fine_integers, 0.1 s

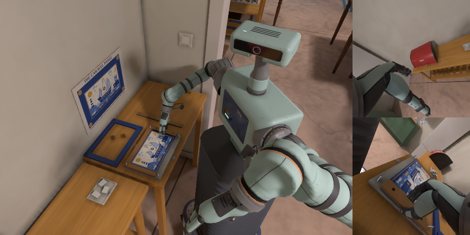R 264 -355 34, 2 -1 -100, 66 75 1, 22, tips 13 20 105, 18 55 106, 4 55 105. L 377 414 575, 0 0 -100, -100 0 0, 81, tips 13 10 103, 18 -89 104, 3 -90 105. Base. Camera 511 601 1092, -23 -68 -70, -95 31 0
26390,-35493,3368,10957,29177,-35,2217,1322,2004,10451,1757,5455,10567,364,5508,10535,37685,41421,57525,-22200,22221,-24,8060,1270,1037,10330,1781,-8906,10425,343,-8955,10524,0,0,0

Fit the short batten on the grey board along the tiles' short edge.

26383,-35510,3345,10964,29178,-42,2427,1311,1946,10448,1777,5543,10567,364,5708,10535,37695,41401,57528,-22199,22221,-2,8060,1270,1037,10330,1781,-8906,10425,343,-8955,10524,-2,4,-1
